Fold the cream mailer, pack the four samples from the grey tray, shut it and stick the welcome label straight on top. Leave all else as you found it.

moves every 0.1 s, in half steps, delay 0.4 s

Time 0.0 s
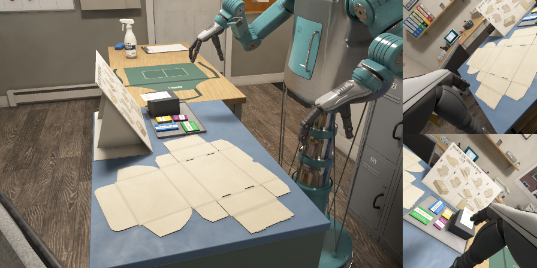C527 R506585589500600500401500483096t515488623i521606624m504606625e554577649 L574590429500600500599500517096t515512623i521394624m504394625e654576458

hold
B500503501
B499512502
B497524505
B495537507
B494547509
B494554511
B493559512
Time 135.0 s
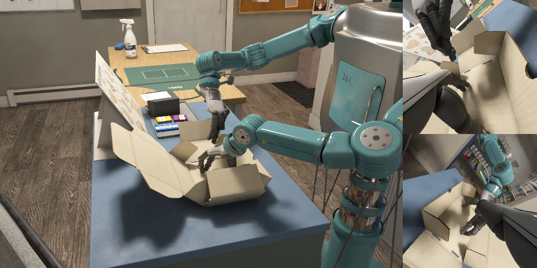C527 R509618491481598495523500403000t530592580i511599625m503574625e550580572 L514640462498600502571503430096t515510623i521394624m504394625e590585403

R529512510t493426542i503489503 Lm501508502
R518516506t494428541
R508510504t494428541m501501500
R501504502500500500500t492421541i504489502
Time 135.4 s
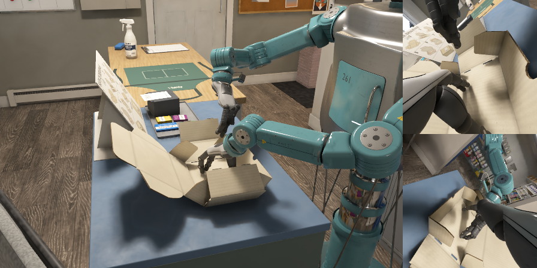C527 R516615494473596492523499403000t530592580i511596626m502576625e555581582 L514640462498600501571503430096t515509623i521394624m504394625e590585403

Rt493425541i505487503
Rt491422541i503488502 Lt502497501
Rt491421542i502488502 Lm500508502
Rt494423542i503492502
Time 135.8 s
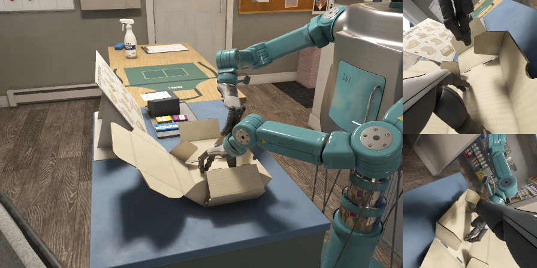C527 R519617495474596492523499403000t531592580i511596626m501576625e556581584 L514639462498600501571503430096t515509623i521394624m504394625e590585403

Rt493425542 Lm500507502
Rt493424542
Rt491421542 Lt502498500
Rt494424542
Rt493423542m500500501
Rt494424542m499500500
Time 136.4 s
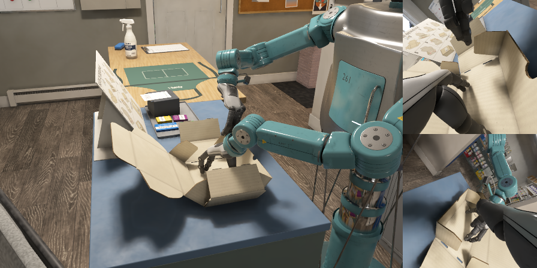C527 R519617495473596492523499403000t530592579i511595626m501577625e556581584 L514639461497600501571503430096t516509623i521394624m504394626e590585403

R497512500t490447542i505507499m500495500
R498532501t490447542m500494500 Lm500507501
R498546501t490446541 Lt501498501
R498544501t490446539i506500501m501494500
R498534501t490446539m501494500 Lm501506502
R500520500t490446539i506502500m501494500
R499510498t490446539m501494500
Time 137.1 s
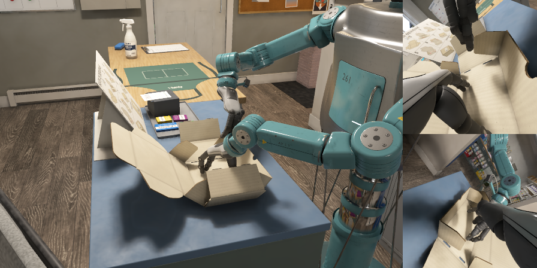C527 R519621496473596492523499403000t530593582i510605623m501573625e557582584 L514639461498600502571503430096t516509623i521394624m504394625e590585403

Rt490445539m501494500
Rt490445539m501494500 Lm500506501
Rt491445539m501494500
Rt491445539m501494500 Lm500505501
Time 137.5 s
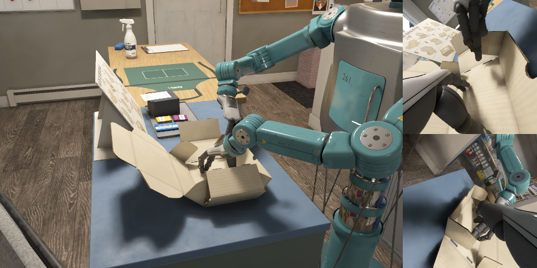C527 R519627496473596492523499403000t530593582i510609622m502565626e558585584 L514639461498600501571503430096t516509623i521394624m504394626e590585403

Rt490445539m501494500
Rt490445539m500494500 Lt501498500
Rt491445539i506498502m500499499
Rt491445539i506497502m500499499
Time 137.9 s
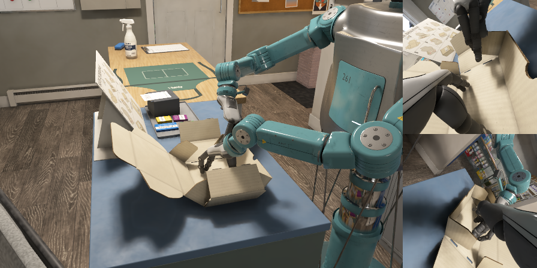C527 R519627496473596492523499403000t530593582i510609621m503557626e558585583 L514639462498600501571503430096t516509623i521394624m504394625e590585403

Rt490445539i507495503m501497500
Rt491445539
Rt491445539i506493503
Rt491445539i507496503
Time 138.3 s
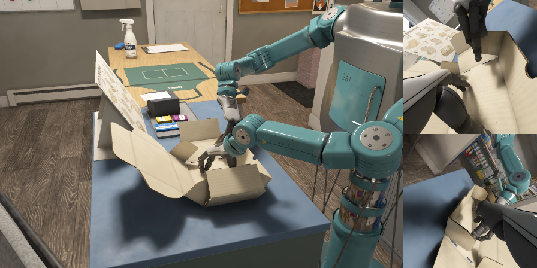C527 R519627496473596492523499403000t530593582i510609621m503553625e558585583 L514640461498600501571502430096t516509623i521394624m504394625e590585403

Rt491445539i506497502
R493502498502500493500t491445539i506495502
R483504495506500482500t491445539 Lm501505502
R478506492507500474500t491445539
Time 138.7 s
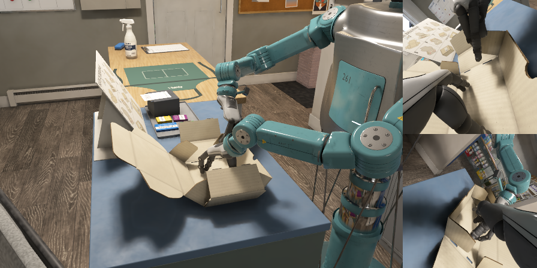C527 R519627496473596492523499403000t529593583i510606623m504550626e558585583 L514640461498600501571503430096t516509623i521394624m504394625e590585403

R477508490509500470500t491445539i506496502
R477510490508500468500t491445539
R477512490509500470500t491445539
R477512490509500470500t491445539
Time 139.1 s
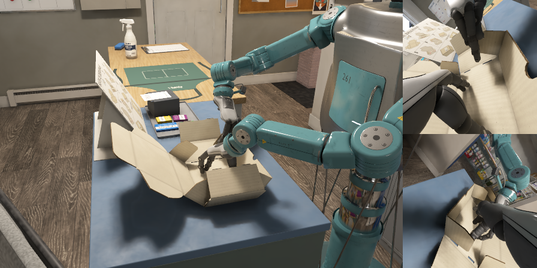C527 R517628495481598495523499403000t529593583i511603623m504550626e557585581 L514640461498600501571503430096t516509623i521394624m504394625e590585403

R478514492509500470500t491445539
R478516492508500471500t491445539 Lm500504501
R479518493509502473500t491445539i506499502
R479518493509502473500t492445539m500499499
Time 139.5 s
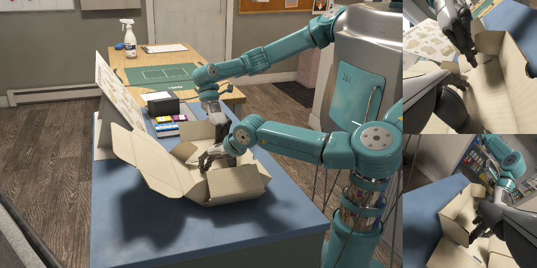C527 R513630493506600502523500403000t529593583i511603623m504550626e550583566 L514639461498600501571503430096t516509623i521394624m504394625e590585403

R482518494507500477500t491445539i506498502m500500499
R489514496506500485500t491445539i506496502
Rt491445539i507497502m500501500
R497504502t491445539
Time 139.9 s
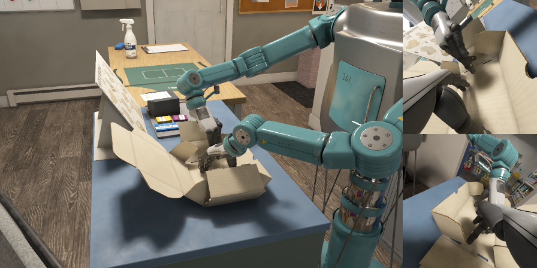C527 R511633492524597506523500403000t529593583i510606623m504550626e547580555 L514640461498600501571503430096t516509623i521394624m504394625e590585403

Rt490445539
Rt490445539
Rt491445539i507499501
Rt491445539i507497502
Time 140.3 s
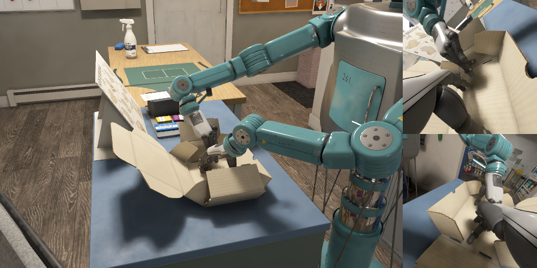C527 R509635492533594509523501403000t530593583i510609621m504550625e546575540 L514640461498600501571502430096t516509623i521394624m504394625e590585403

Rt491445539
Rt491445539
Rt491445539
Rt491445539
Rt491445539
Rt491445539
Rt491445539
Rt491445539
Rt491445539
Rt491445539
Rt491445539
R497488500t491445539
R496448498t491445539
R496414498498500501500t491445539
R502404503496500511500t491445539e489486573
R509416508495500519500t491445539
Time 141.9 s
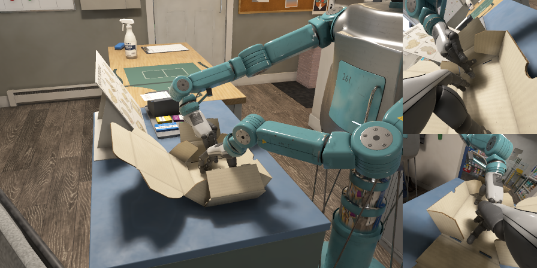C527 R509635492533594509523502403000t530593583i510610621m504550625e545575541 L514640461498600501571503430096t516509623i521394624m504394625e590585403

R520442512491500527500t491445539
R524464511489500531500t491445539
R526478513489500534500t491445539
R524482511489498537500t491445539
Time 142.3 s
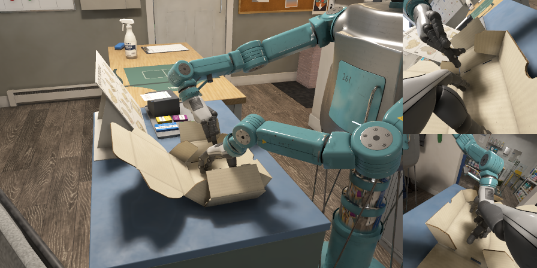C527 R509618492528596508523501403000t530593583i510610621m504550625e544572554 L514640461498600501571503430096t516509623i521394624m504394625e590585403

R524486511489498537500t491445539
R526488510489500534500t491445539
R527490512489500534500t491445539
R523490510489498531500t491445539
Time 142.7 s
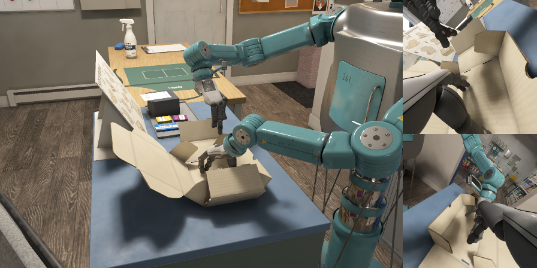C527 R513611494507600502523501403000t530593583i510610621m504550625e547575568 L514640461498600501571503430096t516509623i521394624m504394625e590585403

R512494506495498519500t491445539 Lm500503502
Rt491445539
Rt491445539
Rt491445539
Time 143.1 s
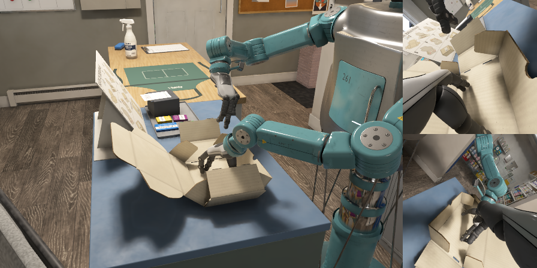C527 R518608496478597494523499403000t530593583i510610621m504550625e554577584 L514640461498600501571503430096t516509623i521394624m504394625e590585403

R498502501t491445539
Rt491445539
Rt509455536i503505498m500505500
Rt525469526i504505498
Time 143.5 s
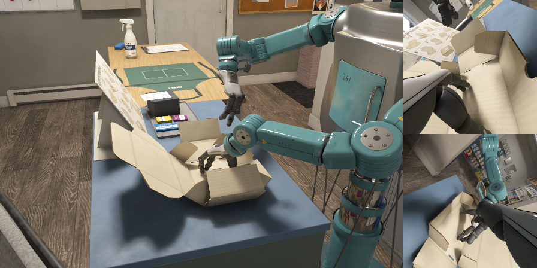C527 R519607497472596492524499403000t530593583i510610621m504550625e554577585 L514639461498600502571503430096t516509623i521394624m504394626e590585403

Rt527482512i504504499m500505500 Lm500503501
Rt518494498i505503499m500510503
Rt518496493i505503499m500510504
Rt524487496i505501500m500510503
Rt522487497i504500501m500509502
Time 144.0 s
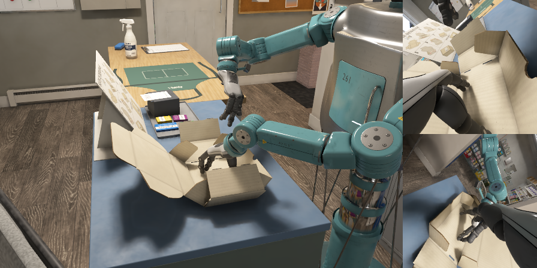C527 R519607497473596492524499403000t543592590i513611621m504554625e554577585 L514639461498600502571503430096t516509623i521394624m504394626e590585403

Rt520485497m500508501 Lm500503500
Rt518484496m500508501
Rt517483494m500508501
Rt515483491i501501499m500508500
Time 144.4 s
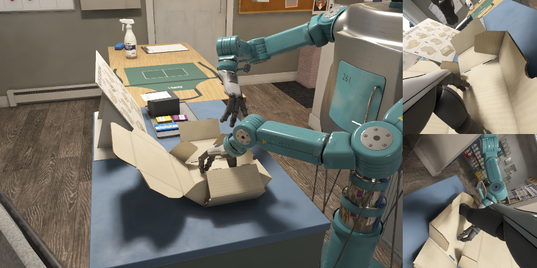C527 R519607497473596492524499403003t575573592i519614620m504566628e554577585 L514639461498600501571503430096t516509623i521394624m504394626e590585403

Rt512486491m500508500
Rt510487491m500508499 Lm500504502
Rt509486491m500508500
Rt508490489m500508499
